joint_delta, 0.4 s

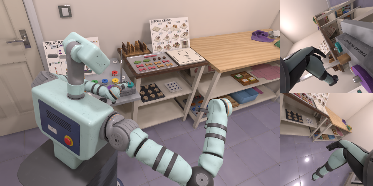R joints -10 83 42 109 110 -90 39, 430 -499 267, 0 0 -100, 100 0 0, 81, tips 13 -10 103, 18 89 104, 3 90 105. L joints 58 33 -67 113 20 -127 61, 541 125 133, 56 76 -34, -82 55 -13, 45, tips 13 0 102, 13 -79 103, 5 -36 63. Torso joints 188. Base. Camera -288 -478 942, 67 35 -65, 52 -85 8

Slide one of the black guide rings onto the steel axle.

R500500501500500500500500t500500500i500500500 L416496610578542460573499t497500498i500501499m500499500 B500500500
